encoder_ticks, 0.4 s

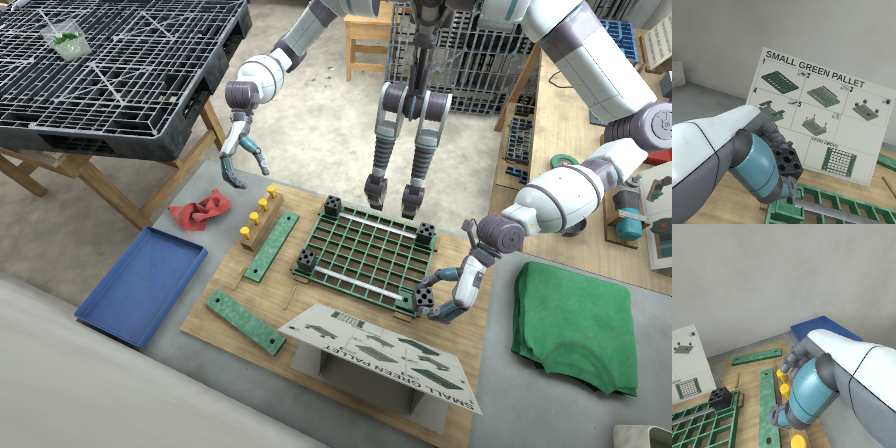R joints -8 42 16 125 49 -52 57, 543 -369 992, 33 62 -71, 88 -47 0, 60, tips 22 18 153, 30 98 155, 6 98 155. L joints 45 59 -61 104 20 -27 108, 703 225 903, 29 -68 -68, -92 -38 -1, 41, tips 21 -26 153, 30 -86 154, 5 -87 154. Torso joints 555. Base. Camera 1027 136 1726, -48 -23 -85, -37 93 -5
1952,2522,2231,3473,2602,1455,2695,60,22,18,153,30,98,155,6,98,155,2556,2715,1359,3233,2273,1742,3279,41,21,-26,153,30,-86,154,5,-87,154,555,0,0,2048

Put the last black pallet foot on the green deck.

1951,2522,2231,3473,2603,1455,2694,61,22,17,153,30,98,155,6,98,155,2758,2729,1112,3177,2534,1911,3045,26,23,-43,150,30,-74,151,6,-81,152,555,0,0,2048
